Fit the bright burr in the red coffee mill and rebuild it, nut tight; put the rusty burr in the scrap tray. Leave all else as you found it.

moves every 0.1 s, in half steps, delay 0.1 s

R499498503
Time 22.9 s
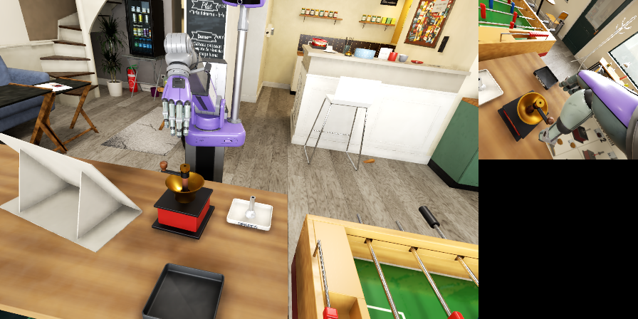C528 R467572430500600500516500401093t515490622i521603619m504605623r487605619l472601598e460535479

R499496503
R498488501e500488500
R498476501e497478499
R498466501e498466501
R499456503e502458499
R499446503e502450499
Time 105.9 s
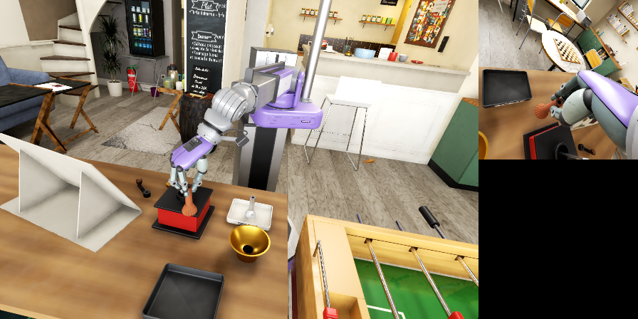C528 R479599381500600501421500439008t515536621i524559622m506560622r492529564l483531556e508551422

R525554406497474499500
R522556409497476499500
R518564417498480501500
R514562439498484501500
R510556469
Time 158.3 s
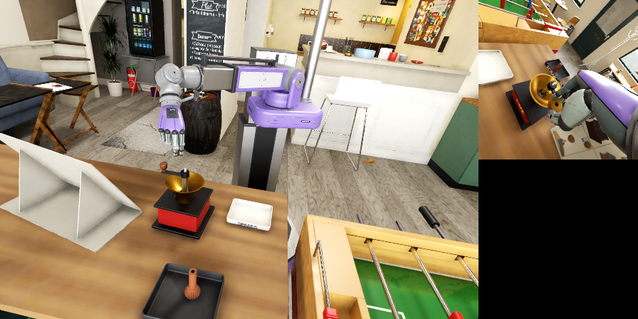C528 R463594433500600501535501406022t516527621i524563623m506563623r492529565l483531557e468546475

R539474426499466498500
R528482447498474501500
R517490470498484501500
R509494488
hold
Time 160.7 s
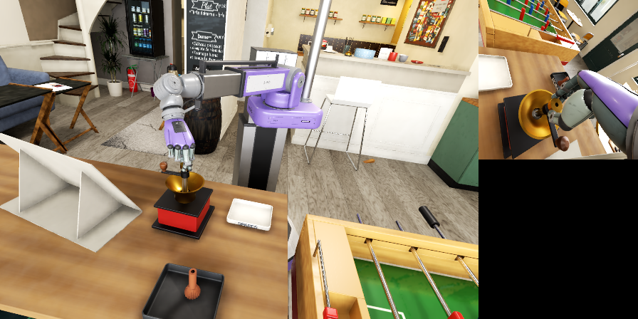C528 R469600421500600500544500410022t514527622i524563623m506564623r492529565l483531557e471551463

R499500504500564500500
R501500504500590500500
R501500504501604502500
R501500504501606502500t503514496i499492498m500489496
R501500504501606502500
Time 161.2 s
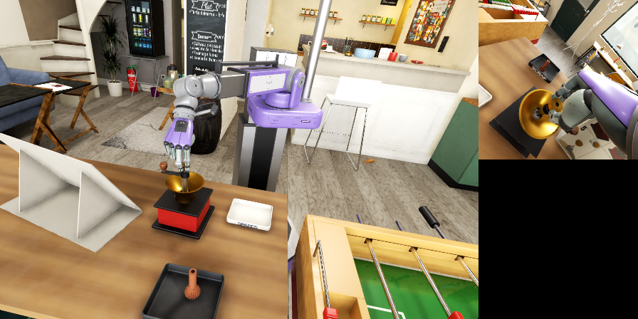C528 R469600421501600501479501402021t514528621i524563623m506565624r492529565l483531557e489551468

R501500504501608502500
R503500503501606502500
R503500503501608502500
R503500501501608502500
R503500501501608502500
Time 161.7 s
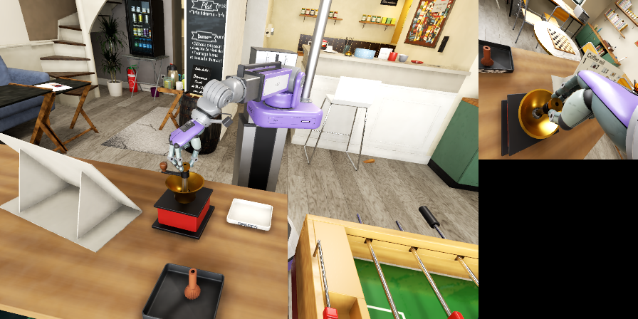C528 R469600421501600499409501459021t515528622i524564623m507565624r492529565l483531557e505551456

R503500501503606501500
R503500501503608501500
R503500501502608499500
R503500501502606499500
R503500501504606499500
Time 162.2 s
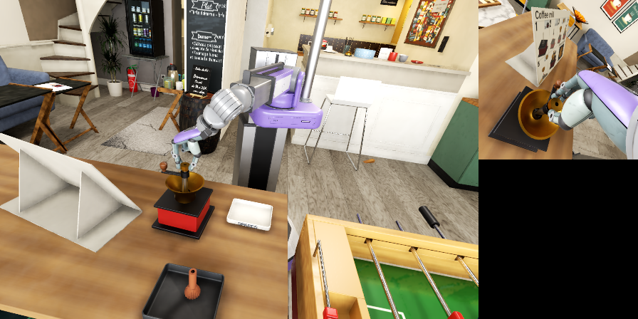C528 R469600421500600498413501549021t515528622i524564623m507565624r492529565l483531557e504551433

R502500499504602499500
R502500499502566499500
hold
hold
R503500501501500497500
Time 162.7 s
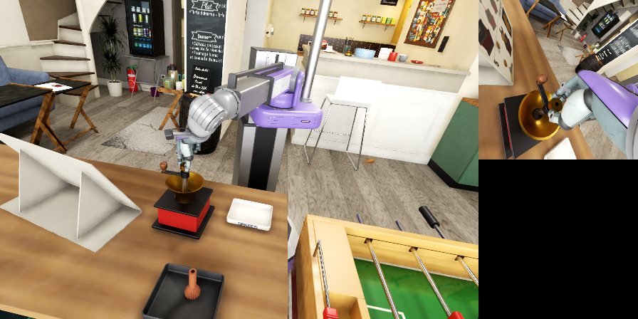C528 R469600421499600500453500588021t515528622i524564623m506565624r492529565l483531557e496551422

Rt503513496m499488495
Rt501507498i499496499m500494498r500500499
R502500499500498500500t499500500i500501500m500501500r500500501l499500500
R502500499500488500500t499500500r499500500l499500500
R503500501499474498500t499499500m500501500r500500499l501500500
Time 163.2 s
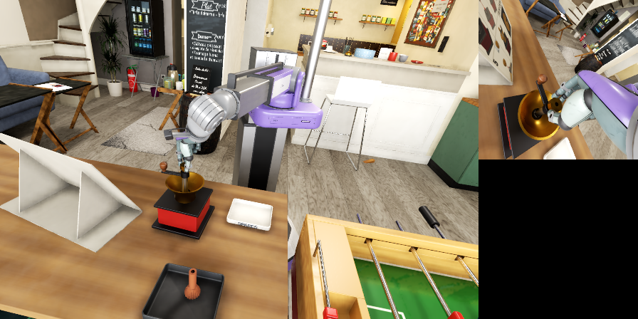C528 R469600421499600500453500588023t516527622i524565623m507565624r493529565l483531557e496551421

R501500502499450498500i500500499r500500499l501500500
R501500502500420500500t499499500i500501500m500501500
R501498502500398500500t500495500i500505500m500505500r500500501l500500501
R501498502500390500500i499507500m500509499r499501505l500500506
R501498502498390501500t500497500i499506500r499501506l500499507
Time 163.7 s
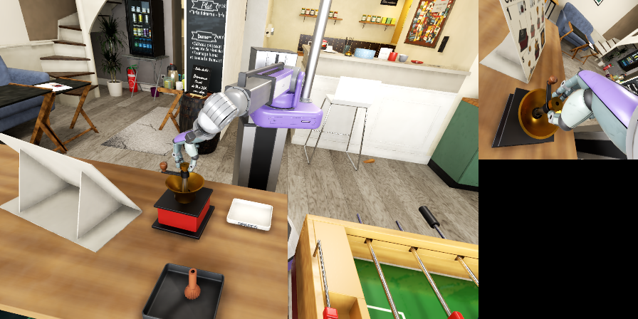C528 R469601421501600501410501544031t515523622i525569623m506570624r492528565l483531557e506551437

R501498502496390501500i499502500m500502499l499501507
R501498504496388501500t500501500r500501503l500501504
R501498504498388501500i500499500m500498500r500501503l500501503
R501496502498390501500r500501503l500501502
R499496503497390499500r500501503l500501502
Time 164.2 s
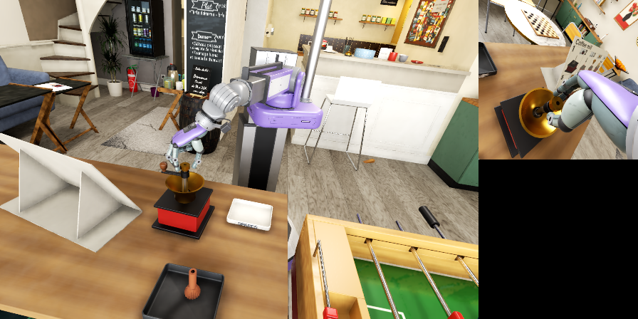C528 R470601421500600502413501451036t515522622i524573623m506573623r492530573l482531565e502551461

R497496503496392499500r500501503l500501502
R496498501496390499500r500501503l500501505
R498498501497390499500
R498498501499388498500
R498496501499390496500
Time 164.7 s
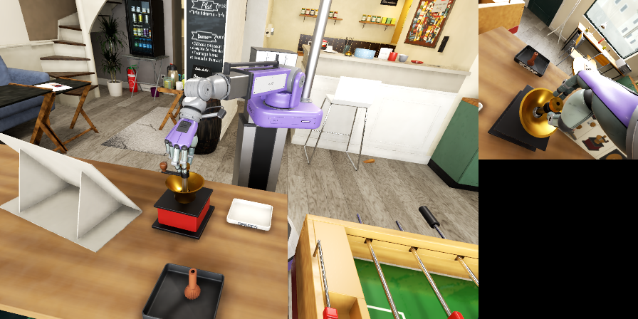C528 R470601421499600501481501402035t515523622i524573623m506573623r492532578l482532569e487551469

R498496501499388496500
R500496500499412496500
R500498500499452496500
hold
R501498502
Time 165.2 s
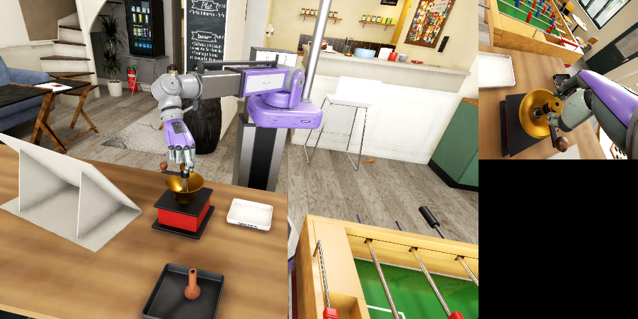C528 R469600421499600500555500417035t515523622i524573623m506573623r492532578l482532570e468551461

hold
Rt500501500i500498500m500498500
Rt500505500i500495500m500495500
R501498502500502500500i500495500m500495500
R501498502500504500500t500504500i500495500m500495500
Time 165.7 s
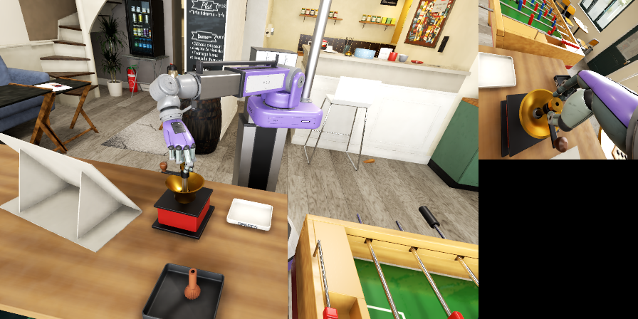C528 R469600421500600500556500417029t515525622i524569623m506570623r492532578l482532570e467551461

R501498502500506500500t500504500i500496500m500495500
R500500500500514500500t500501500i500497500
R500500500500528500500t500505499m500498499r500499499
R501500502501560502500t501512496i499495498m499495497r500499496l501499497
R501500502501590502500t502517494i499492498m499493497
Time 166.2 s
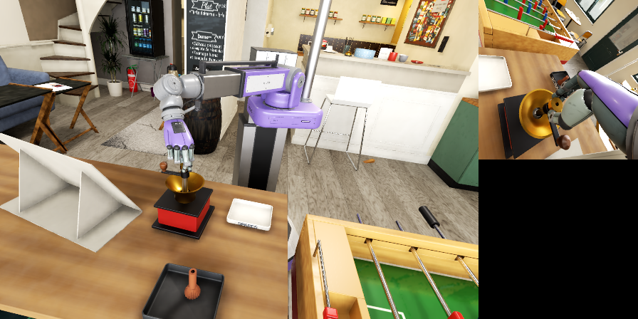C528 R469600421501600500542500409024t515527622i524566623m507566623r492531578l482532570e470551463

R503498501499606503500t502515495r500499496l502499496
R503498501498612501500t502515495i499491498m500491497r500499496l502500496
R503498501499612503500r500499496l502500496
R500498500501610502500r500499496l501499496
R501498502501608502500r500499496l500499496
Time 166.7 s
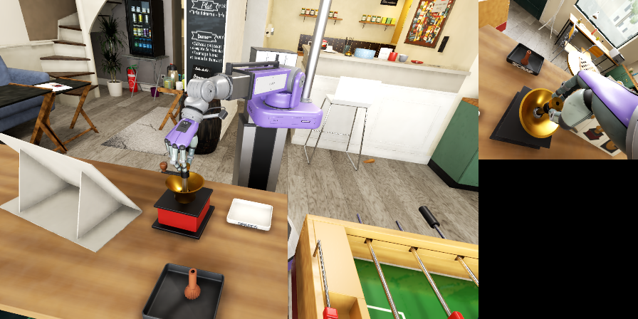C528 R469601421501600500452501412021t515529621i524565623m506566623r492530572l484531563e491551468

R501498502501610502500
R501498502501612504500r500499496l500500497
R500498500501612504500i498491498r500499496
R501498502503612501500
R501498502503612501500r500500496l501501498
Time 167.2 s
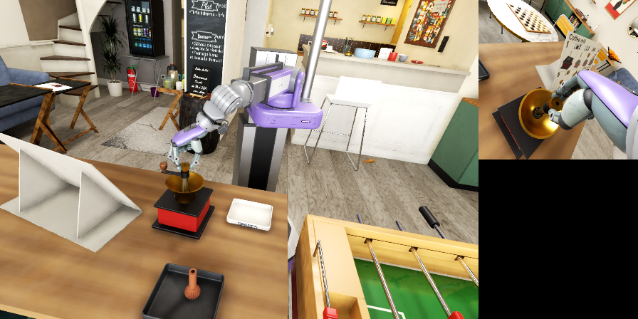C528 R469601421501600499400501500021t515529621i524565623m506566623r492528567l483530558e507551448

R501498502503612501500
R501498502502612499500
R501498502504612499500
R501498502504604499500
R501498502504566499500
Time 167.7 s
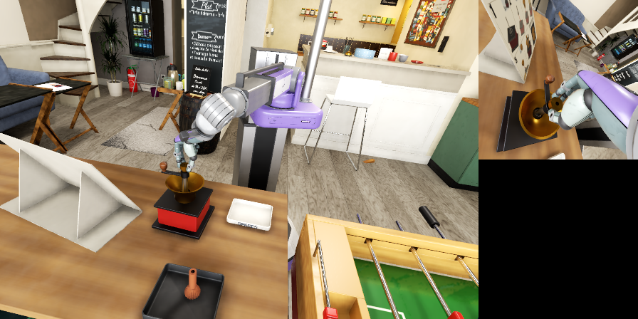C528 R469601421499600499436500577021t515529621i524565623m506566623r492529565l484531556e502551428

R501496502501528497500
hold
hold
R501498504502498499500t502510497i499495499m500494498
R501498504500494500500t500503499i500498499m500498499
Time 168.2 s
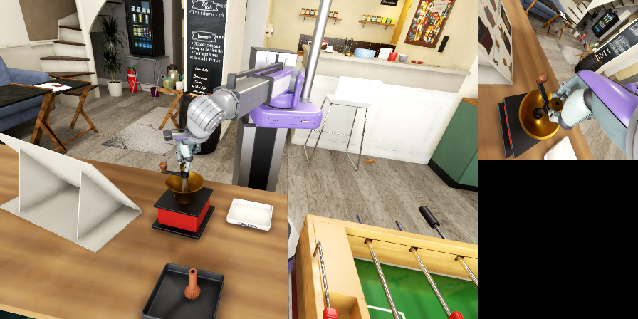C528 R469601421500600500453500588021t515529621i524565623m506566623r492529565l484531556e496551421

R501498502500480500500t499500500i500501500m500501500r500500501
R501498502500464500500t499500500r500500501
R501498502500434500500t499500500i500501500m500501500r500500499
R501498504500408500500t500499500i500501500m500501500r500500499
R501498504498392501500t499497500i500503500m500503500
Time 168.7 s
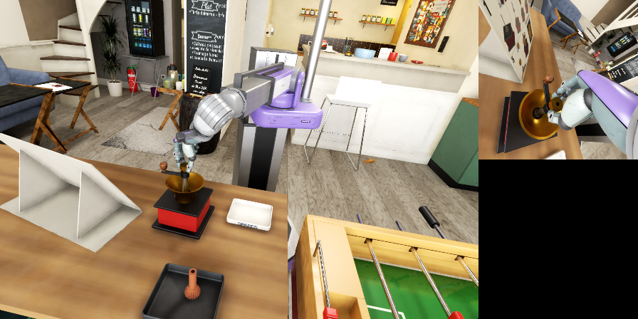C528 R469601421501600501420500561026t515526622i524567623m506568623r493529565l484531556e503551430

R501498502498388501500t500496499i500504500m500504500
R501498502498388501500t500497500
R501498502498390501500i500503500m500502500r499501505l499500506
R501496502498390501500r499501506l500499507
R501496502496390501500m500501500l499500507
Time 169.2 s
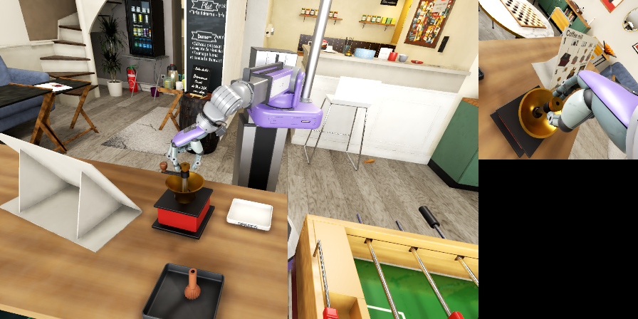C528 R469601421501600502405501468034t515523622i524572623m506572623r492529569l483531561e505551455

R499496503496390499500r500501503l500499506
R499498503496388499500r500501503l499502508
R499496503497390499500r500501503
R499496503497390499500r499501503l500502504
R498496501497390499500r499501503
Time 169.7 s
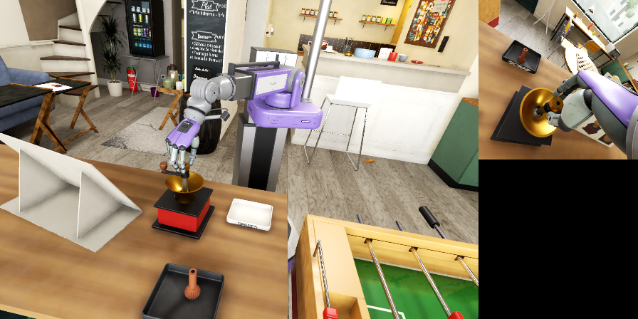C528 R470601421500600502471502404034t515523622i524572623m506572623r492531576l481532569e489551468

R497498499497388497500l501500501
R497498499497390497500l501500501
R498496501497398497500
R500496500499432498500
R500498500499470498500
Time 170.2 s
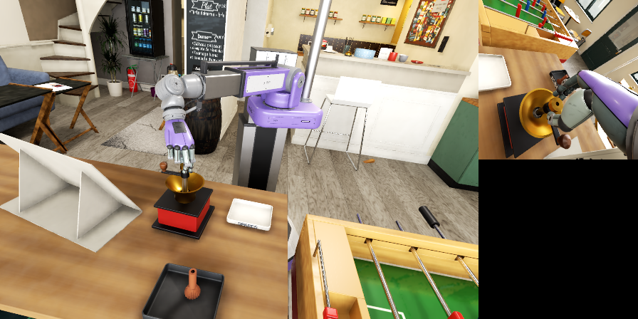C528 R469600421499600500554500416034t515523622i524572623m506572623r491532578l482532570e468551461

hold
hold
hold
Rt500503500i499497500m500497500
R503498501500502500500t500505500i499496500m500495500
R503498501500504500500i500496500
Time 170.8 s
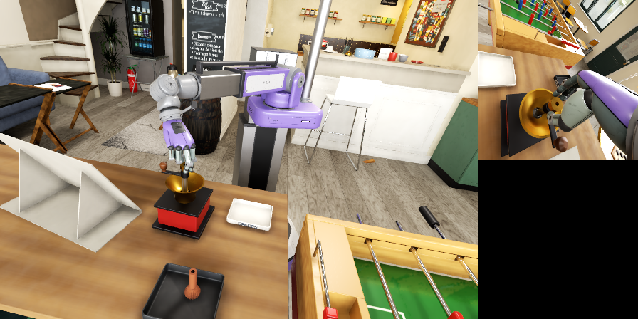C528 R469601421500600500556500417030t515525622i524570623m506570623r491532578l482532570e468551461

R501498502500506500500t500504500i500496500m500495500
R500498500500514500500t500501500i500496500m500496500
R500498500500530500500t500504499i500499500m500499500
R501500502500560500500t501510497i499497499m500496498r500499496l501500497
R501500502500590500500t502517495i499494499m499493497l502499496
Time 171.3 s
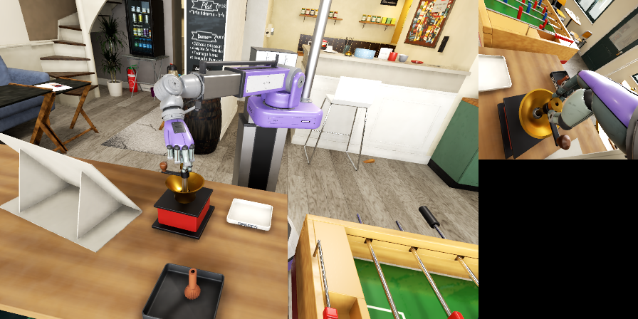C528 R469601421500600500535500406024t515528622i524566623m507567623r491531577l482532570e472551465

R503498501501608502500t502515495i499494498r500499496
R503498501501610502500t502515495i499492498m500491497r500499496l502500496
R503498501499612503500m500490497r500499496l502500496
R503498501499610503500r500499496l501499496
R502498499501610502500r500499496l501499496
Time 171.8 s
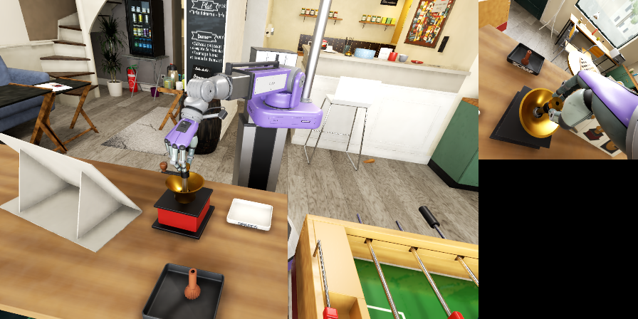C528 R469601421501600500444501417022t515530621i524566623m506567623r491530572l483531563e495551467

R500498500501612502500
R500498500501612502500r500499496l501500497
R501498502501614504500r500499496
R501498502503612503500
R500498500503614501500t501515495r500500496l500501499
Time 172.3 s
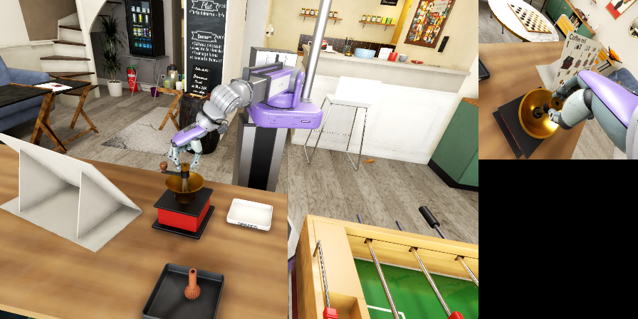C528 R469601421500600499400500499022t516529621i524566623m506566623r492528567l484530558e507551448

R500498500502614499500
R501498502502610499500
R501498502502612499500
R501498502504606499500r500500497l501500500
R501498502504568499500
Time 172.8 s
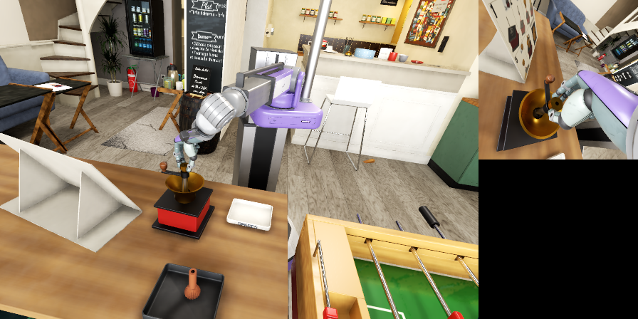C528 R469601421500600499443501582022t515529621i524566622m506566623r492529565l483531557e499551424

R501498502504528499500
hold
hold
R501498502500498500500t501512497i499494499m500493498r500500499l500500501
R501498502500494500500t500504499i500498500m500498499l500500501
